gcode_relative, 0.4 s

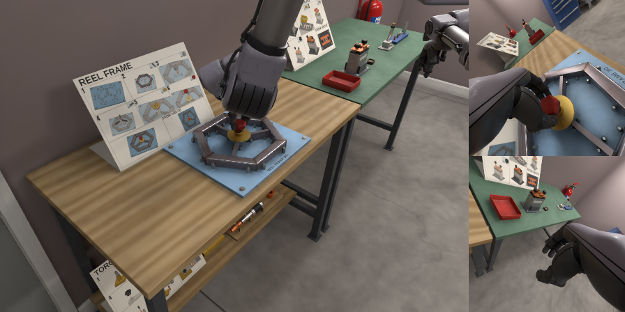R 564 -343 1047, 0 -1 -100, 98 -22 0, 36, tips 15 21 124, 23 73 125, 5 73 126, -11 40 66, -27 38 59. L 405 318 943, 0 1 -100, -76 65 1, 38, tips 14 -19 124, 23 -72 125, 5 -72 125, -12 -42 56, -28 -39 51. Base. Camera -539 378 1546, 79 -4 -62, -4 -100 1

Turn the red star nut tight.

T1 G91 G1 X0.0 Y0.0 Z0.0 A0.0 B0.0 C0.0 S36.5
T2 G91 G1 X-0.1 Y0.3 Z-0.3 A0.3 B0.3 C-45.4 S23.2
